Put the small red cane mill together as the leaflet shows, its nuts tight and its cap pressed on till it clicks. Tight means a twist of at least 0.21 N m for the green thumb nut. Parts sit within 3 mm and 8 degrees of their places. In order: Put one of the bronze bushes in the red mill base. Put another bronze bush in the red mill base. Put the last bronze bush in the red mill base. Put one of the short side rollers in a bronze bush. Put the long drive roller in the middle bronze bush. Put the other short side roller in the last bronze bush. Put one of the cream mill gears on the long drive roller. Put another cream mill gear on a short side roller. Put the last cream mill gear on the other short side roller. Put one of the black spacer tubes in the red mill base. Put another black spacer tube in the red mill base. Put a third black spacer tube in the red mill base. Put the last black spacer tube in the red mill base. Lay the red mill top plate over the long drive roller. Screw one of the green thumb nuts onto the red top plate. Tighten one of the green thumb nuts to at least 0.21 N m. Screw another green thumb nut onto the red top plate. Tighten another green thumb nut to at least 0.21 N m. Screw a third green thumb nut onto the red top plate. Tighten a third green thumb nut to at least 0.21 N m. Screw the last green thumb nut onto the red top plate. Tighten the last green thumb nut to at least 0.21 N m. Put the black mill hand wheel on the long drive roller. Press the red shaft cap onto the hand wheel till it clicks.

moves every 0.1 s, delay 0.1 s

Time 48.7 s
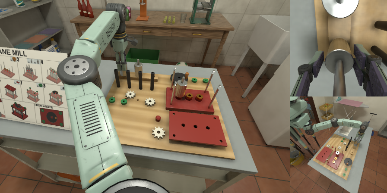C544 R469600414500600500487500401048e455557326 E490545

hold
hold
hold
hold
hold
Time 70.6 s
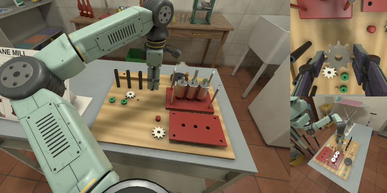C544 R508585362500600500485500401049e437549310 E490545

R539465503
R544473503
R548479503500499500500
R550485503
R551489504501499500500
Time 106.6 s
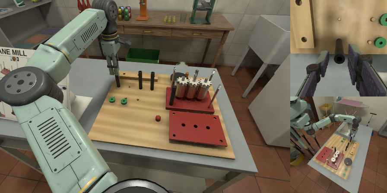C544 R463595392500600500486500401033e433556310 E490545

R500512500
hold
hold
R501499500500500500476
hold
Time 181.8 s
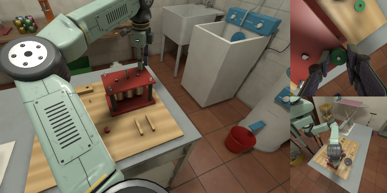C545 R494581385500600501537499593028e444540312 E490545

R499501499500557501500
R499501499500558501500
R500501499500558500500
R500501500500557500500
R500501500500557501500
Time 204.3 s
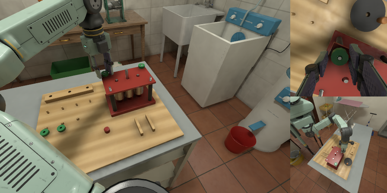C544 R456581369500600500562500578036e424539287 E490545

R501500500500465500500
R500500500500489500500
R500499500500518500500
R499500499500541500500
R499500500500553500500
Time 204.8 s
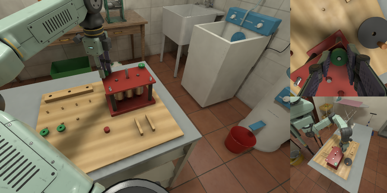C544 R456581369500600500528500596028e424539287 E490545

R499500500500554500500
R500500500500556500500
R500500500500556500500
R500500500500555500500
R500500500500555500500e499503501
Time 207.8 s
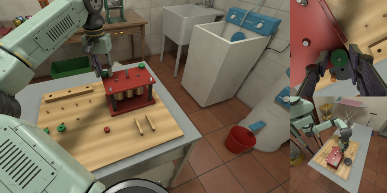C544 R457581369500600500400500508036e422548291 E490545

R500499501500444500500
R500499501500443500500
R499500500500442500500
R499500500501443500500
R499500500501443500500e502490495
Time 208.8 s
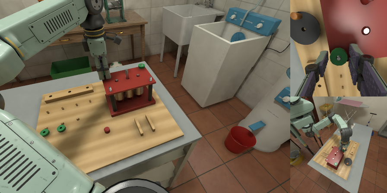C544 R456581369499600500534500406036e424538287 E490545

R500500500500443500500
R500500499500444500500e499501499
R500500499500444500500e499500499
R500500500500444500500e499502500
R500500500500443501500e500500500
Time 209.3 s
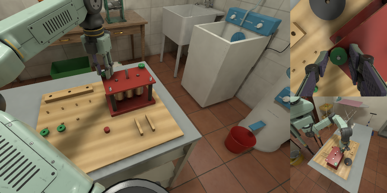C544 R456581369500600500598500479036e424539287 E490545

R500500500500443500500e499503501
R500500500500444500500e499501500
R500500500500444500500e501498499
R501500500500443500500e500500500
R500500499500445500500
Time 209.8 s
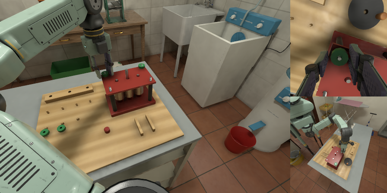C544 R456581369500600500569500573036e424539287 E490545

R500500500500444500500e499501500
R500499500500443500500e500500500
R501500500500447500464e499505503
R500500500500465500500e498506502
R501500500500488500500
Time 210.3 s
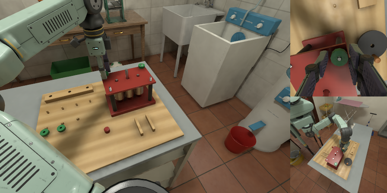C544 R456581369500600500477500597036e424539287 E490545

R500500500500519500500
R500500499500542500500
R500500499500554500500
R500500499500557500500
R500500499499557500500
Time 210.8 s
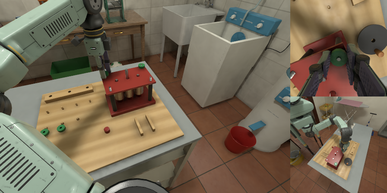C545 R456581369500600500513500599027e422544288 E490545

R500500499499558500500
R500500499500558500500e500502502
R500500499500557500500
R500500499500556500500e500499500
R500500499499557500500e500498498
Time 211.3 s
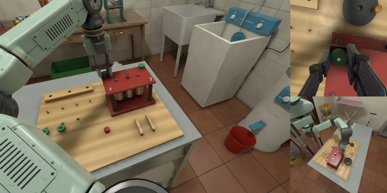C544 R456581370500600500591500542027e422548290 E490545

R500500499500558501500
R500500499500557501500e500501500
R500500499499557501500e501499500
R499500499499557501500
R499500499500556501500e500498499
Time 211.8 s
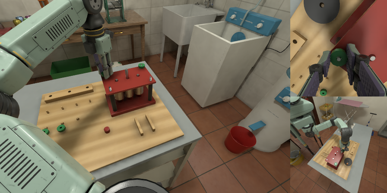C544 R456581370500600501584500446027e422548290 E490545

R499500499500557500500e500497499
R500500499500556501500
R500500499500556501500e500499499
R500500499500557500500
R499500500500553500500e500503502
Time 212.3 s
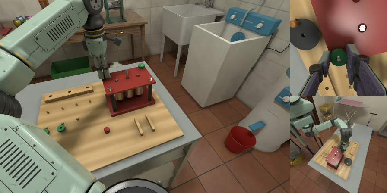C545 R457581369500600500500500400027e422548291 E490545

R499500500500533500500
R499500500500513500500
hold
hold
R500500500500508500500e501494498
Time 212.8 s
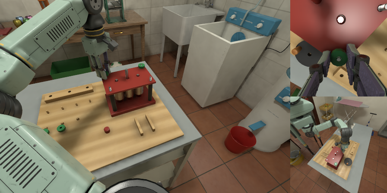C544 R457581369500600500451500413027e422549291 E490545

R500500500500515500500e502490496
R500500500500518500500
R499500500500519500500
R500500500500519500500
R500500500500519500500
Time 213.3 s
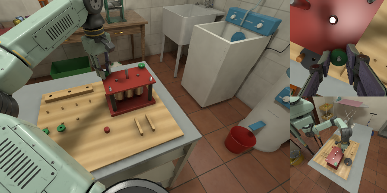C544 R457581369500600500432500426027e422548290 E490545

R500500500500519500500
R500500500500519500500
R500500501500515500500
R500500501500510500500
R500500500500499500500
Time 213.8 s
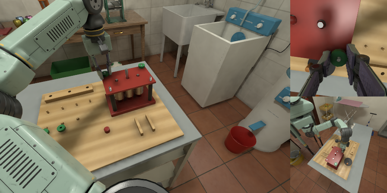C544 R457581369500600500413500450027e422550291 E490545

hold
hold
R500500500500498500500
hold
R500500500500498500515
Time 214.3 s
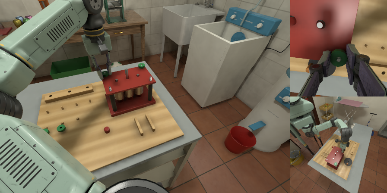C544 R457581369500600500413500450027e421550291 E490545

R500500500500499500511
hold
hold
hold
hold
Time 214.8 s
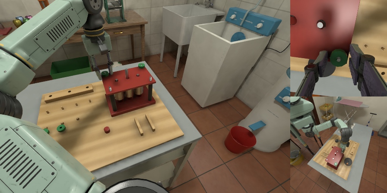C544 R457581369500600500414500449038e421550291 E490545

R500491500
R500482500500499500500
R498479498500497500500
R495482496500493500500
R488490489500484501500
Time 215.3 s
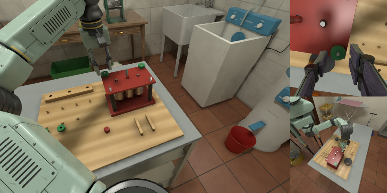C544 R456575369500600500415500447038e423547291 E490545

R481499482500474501500
R474508477500465500500
R469514473500459499500
R467518471500457500500
R467519471500456500500
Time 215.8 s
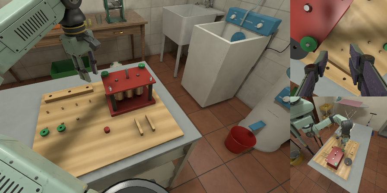C544 R444577358500600500458500409038e417545279 E490545

R468520472500457500500
R467522471500456500500
R468522472500457500500e494499461
R469522472500457499500e496499462
R468523471500457499500
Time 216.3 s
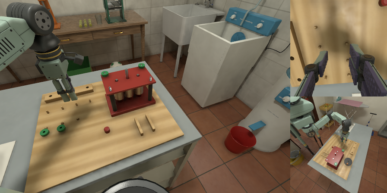C544 R427588343499600500534501406038e412546258 E490545

R468524471500457500500
R468524472499457500500
R468523472500457500500
R469523473500459500500
R472521475500462500500
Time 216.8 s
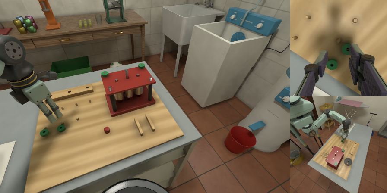C544 R410601328500600500591500458038e411547239 E490545

R478516480500470500500
R485511486500480500500
R492505493500490501500
hold
R500500500
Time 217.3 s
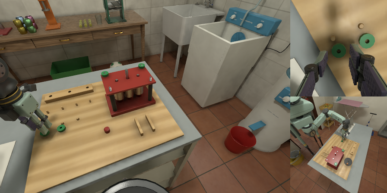C544 R402607320500600500600500496038e412548230 E490545

R500500500499500500500
R500500500
hold
R500502500
R500509500
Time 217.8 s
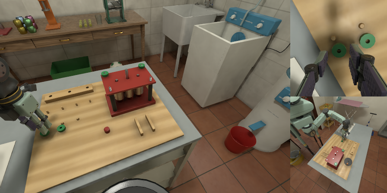C544 R402607320500600500600500496038e412547231 E490545

R500516500
R500518500
R500516500
R500510500
R500504500
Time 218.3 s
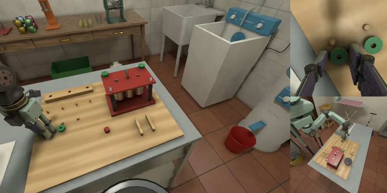C544 R402615320500600499600500496038e411550231 E490545

hold
R500500500501500500480
R500500500
hold
hold
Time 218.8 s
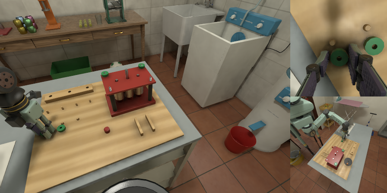C544 R402615320500600500600500496031e411551230 E490545

hold
hold
hold
hold
hold
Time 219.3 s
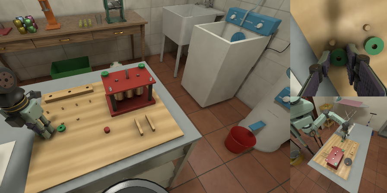C544 R402615320500600500600500496027e411551230 E490545

hold
R500489500
R501478500
R504466502500497500500e503491503
R510460504499492499500e502492506
R520458508499482499500e504485510
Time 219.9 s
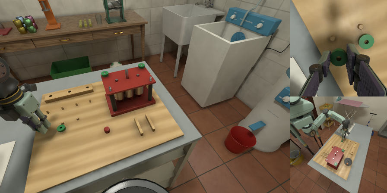C544 R403605321500600501600500499027e412548230 E490545

R530461512499474500500e504483514
R538467516500468500500e499494519
R542473517500465500500e497499522
R545476519500462499500e497500527
R547479519500460500500e498500531
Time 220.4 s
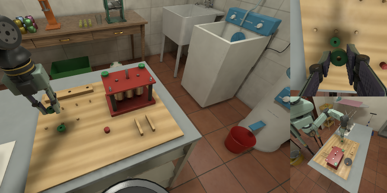C544 R420587328500600500587500549027e413544238 E490545

R546482519500459499500e501496531
R547484519500459499500e504491532
R548485520500459499500e505492534
R548486519500459500500e508490534
R547487519500458500500e510490535
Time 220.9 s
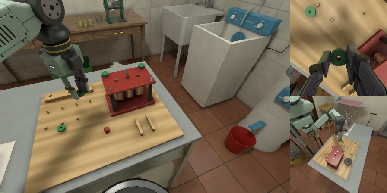C544 R445578338500600500532500595027e414540254 E490545

R545487518500460500500e514484532
R540491517500465499500e512490530
R532495513500472499500e509494523
R518504507501484499500e503500512
R507509503501493500500
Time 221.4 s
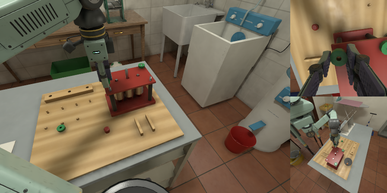C545 R465573346500600499473501596027e420535270 E490545

R501508501
R500503500
hold
hold
R500503500
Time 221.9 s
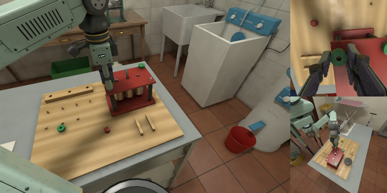C544 R466576346500600500470500595027e420535271 E490545

R499507500
R499509500
R500508500
R500508500
R500508500500503500500
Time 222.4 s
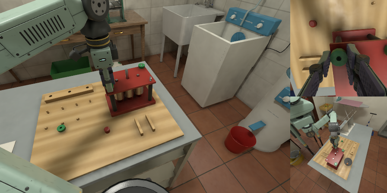C544 R466579346500600500470500595027e419536271 E490545

R500505500500522500500
R500502500500543500500
R500501500500555500500e492528514
R500501500500556500500
R499501500500557500500e497514507
